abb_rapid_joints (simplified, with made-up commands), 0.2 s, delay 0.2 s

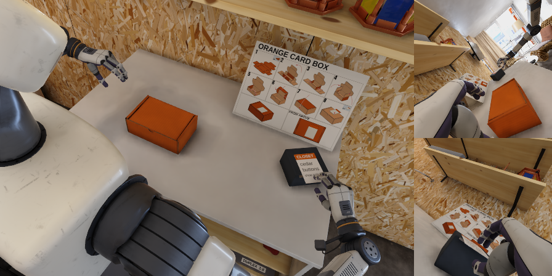R joints 10 44 0 56 147 -65 -108, 569 -448 81, 65 53 -54, 42 34 84, 30, tips 15 25 124, 23 69 125, 6 69 126, -10 40 66, -22 39 60. L joints 21 46 -2 79 116 -88 -78, 511 326 164, 12 -56 -82, -18 80 -57, 85, tips 15 3 124, 23 -96 126, 6 -97 126, -10 -40 66, -22 -39 60. Torso joints 690. Base. Camera -32 -313 823, 58 27 -77, 50 -86 8
T_ROB_R: MoveAbsJ [10.2,44.0,0.1,55.6,146.6,-65.1,-108.3], v10, fine, tool0;
T_ROB_R: g_MoveTo 29.7;
T_ROB_R: Set_thumb [15.1,24.6,124.2];
T_ROB_R: Set_index [23.4,69.3,125.3];
T_ROB_R: Set_middle [6.1,69.2,125.5];
T_ROB_R: Set_ring [-9.9,40.2,66.1];
T_ROB_R: Set_little [-21.6,39.2,59.6];
T_ROB_L: MoveAbsJ [20.6,46.3,-2.3,78.6,115.9,-88.3,-77.6], v10, fine, tool0;
T_ROB_L: g_MoveTo 84.9;
T_ROB_L: Set_thumb [15.2,3.4,124.3];
T_ROB_L: Set_index [23.3,-96.3,125.7];
T_ROB_L: Set_middle [6.5,-96.8,125.7];
T_ROB_L: Set_ring [-10.1,-40.1,66.2];
T_ROB_L: Set_little [-21.6,-38.7,59.9];
Set_torso [690.2];
Set_base [0.0,0.0,0.0];

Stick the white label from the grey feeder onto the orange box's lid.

T_ROB_R: MoveAbsJ [12.5,40.6,2.8,54.9,140.4,-65.2,-106.4], v80, fine, tool0;
T_ROB_R: g_MoveTo 30.1;
T_ROB_R: Set_thumb [15.2,24.3,124.3];
T_ROB_R: Set_index [23.4,69.6,125.3];
T_ROB_R: Set_middle [6.1,69.4,125.6];
T_ROB_R: Set_ring [-10.1,40.4,65.8];
T_ROB_R: Set_little [-20.8,39.5,59.2];
T_ROB_L: MoveAbsJ [20.5,46.4,-2.2,78.7,115.9,-88.2,-77.6], v10, fine, tool0;
T_ROB_L: g_MoveTo 85.3;
T_ROB_L: Set_thumb [15.0,3.3,124.2];
T_ROB_L: Set_index [23.3,-96.5,125.7];
T_ROB_L: Set_middle [6.5,-97.0,125.7];
T_ROB_L: Set_ring [-10.2,-40.2,65.9];
T_ROB_L: Set_little [-21.4,-38.7,60.0];
